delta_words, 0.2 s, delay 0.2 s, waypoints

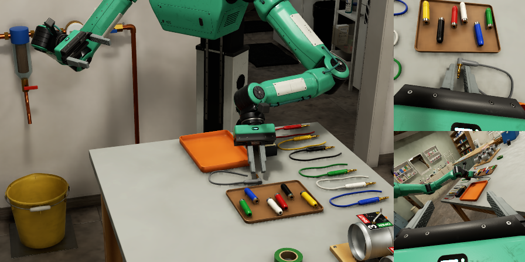R -310 623 1953, 87 7 -49, -48 35 -80, 110. L 169 831 1582, 8 73 -68, -99 0 -12, 18. Camera 1752, 0 41 91, 100 0 0

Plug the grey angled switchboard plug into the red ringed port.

R up 1 tipaway 0 L down 13 near 3
